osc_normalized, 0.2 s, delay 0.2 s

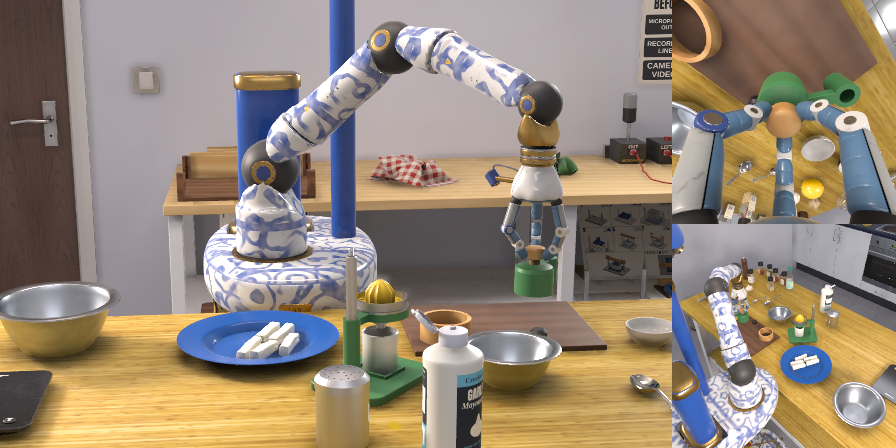R 378 444 148, 1 0 -100, -24 97 0, 28, tips 0 -22 146, 19 11 146, -19 12 146. Base. Camera 2168 -21 641, -97 7 -24, 7 100 -1

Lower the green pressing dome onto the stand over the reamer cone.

[0.081, -0.121, 0.074, -0.004, -0.011, -0.374, 0.81, 0.000, 0.000, 0.000, 0.000, 0.000, 0.000, 0.000, 0.000, 0.000, 0.000, 0.000, 0.000]
